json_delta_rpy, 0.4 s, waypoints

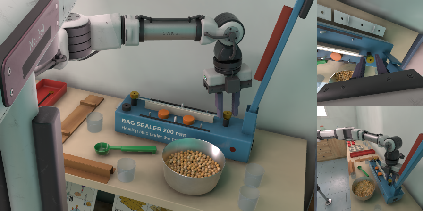R 674 -485 113, -2 -14 -99, 25 -96 13, 29. Base. Camera -300 -310 710, 85 0 -52, 4 -100 7

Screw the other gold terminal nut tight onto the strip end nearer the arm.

{"arm": {"position": {"x": -0.1, "y": 0.2, "z": 1.3}, "rotation": {"roll": 1.7, "pitch": 3.6, "yaw": 28.7}, "grip": 0.09}, "base": {"forward": 0.0, "left": 0.1, "turn_left": 0.0}}
